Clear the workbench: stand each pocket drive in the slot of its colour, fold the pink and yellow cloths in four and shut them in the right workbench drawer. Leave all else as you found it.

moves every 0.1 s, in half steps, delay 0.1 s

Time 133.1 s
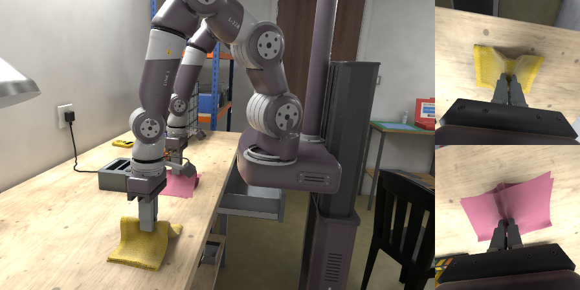C516 R467595490499600500481500402009e498477502 L464594400500600500479500402009e488472409

hold
hold
hold
hold
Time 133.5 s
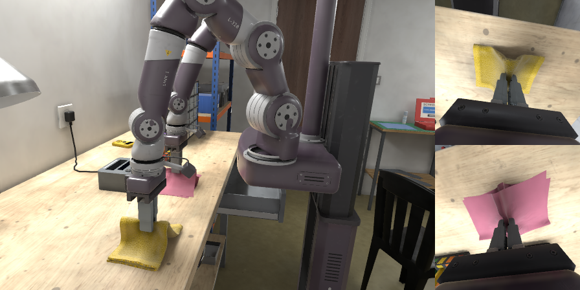C516 R467594490500600500481500402009e499476502 L464595400500600500479500402009e488472409

R503474500 L501472501
R501448501 L501444501
R501428501 L506424503
R503422503 L506418503
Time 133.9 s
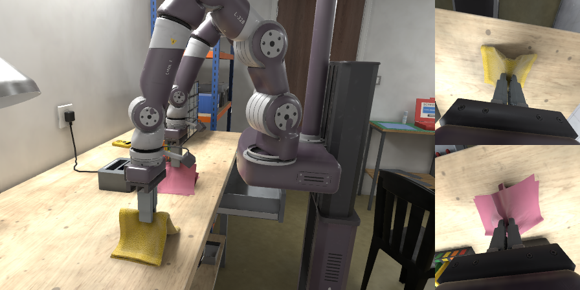C516 R467587490500600500481500402009e502473503 L464587400500600500479500402009e492468410

R503430503 L503430503
R501448501 L501448501
R500472500 L500472500
hold
